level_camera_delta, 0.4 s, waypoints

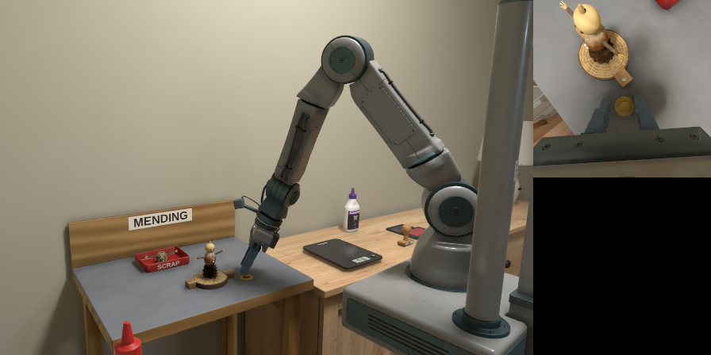R -50 425 1026, -42 91 1, 0 -1 100, 36. Base. Camera 462, 0 18 98, 100 -1 0

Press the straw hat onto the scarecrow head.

R502514503500500500489 B500500500
